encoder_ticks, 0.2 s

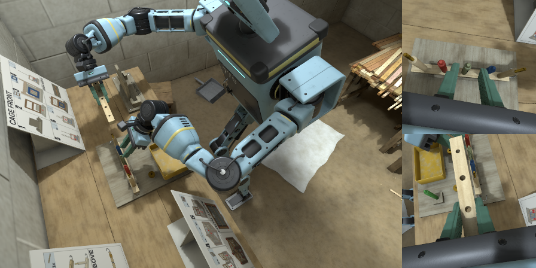R joints 102 44 -72 77 -65 78 -60, 585 -199 203, 0 65 -76, 100 0 -1, 21. L joints 94 15 -80 98 -145 85 73, 584 1 130, 64 -7 -76, -10 -99 1, 32. Torso joints 441. Base. Camera 582 553 886, -29 -51 -81, -88 48 1
3213,2551,1232,2923,1307,2937,1367,21,3123,2224,1138,3160,394,3012,2884,32,441,0,0,2048

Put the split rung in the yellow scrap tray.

3213,2551,1231,2922,1307,2938,1367,0,3121,2223,1138,3160,391,3010,2885,32,441,0,0,2048
